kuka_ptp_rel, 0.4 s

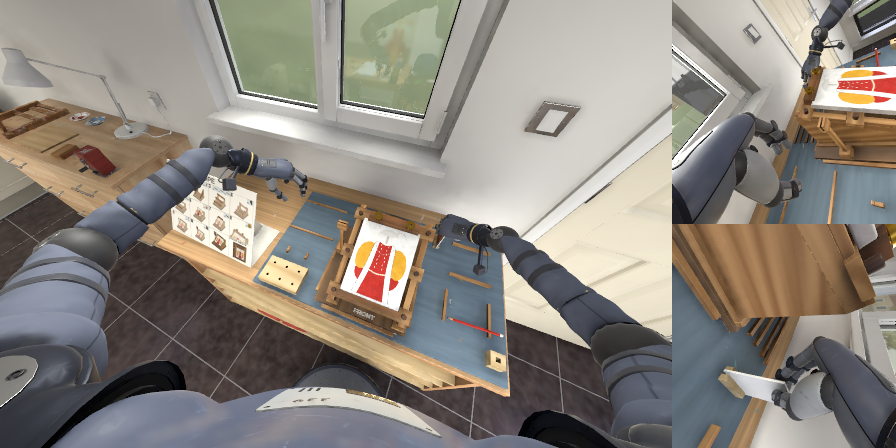R joints 36 45 -51 64 99 -27 -105, 649 -339 893, 61 -18 -77, 28 96 0, 0, tips 15 37 124, 23 51 125, 6 50 125, -10 41 65, -21 39 59. L joints 55 48 -54 83 106 -59 -54, 589 186 1087, 9 -25 -96, -32 91 -26, 40, tips 15 -19 125, 24 -74 126, 6 -75 125, -10 -40 66, -21 -39 59. Torso joints 855. Base. Head 6 52. Camera 125 8 1559, 61 6 -79, 11 -99 0

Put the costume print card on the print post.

R: PTP_REL {A1 5.25, A2 3.08, A3 -1.62, A4 6.36, A5 -2.03, A6 -8.52, A7 -0.04}
R: SET_thumb({thumb_x 2.8, thumb_y 16.9, thumb_z -12.0})
R: SET_index({index_x -2.3, index_y -9.2, index_z -5.3})
R: SET_middle({middle_x -1.2, middle_y -9.1, middle_z -6.0})
R: SET_ring({ring_x 0.0, ring_y 0.0, ring_z -2.8})
R: SET_little({little_x 0.7, little_y 1.1, little_z -2.2})
L: PTP_REL {A1 0.01, A2 -0.04, A3 0.02, A4 -0.13, A5 0.06, A6 -0.06, A7 -0.09}
L: GRIP(40.0)
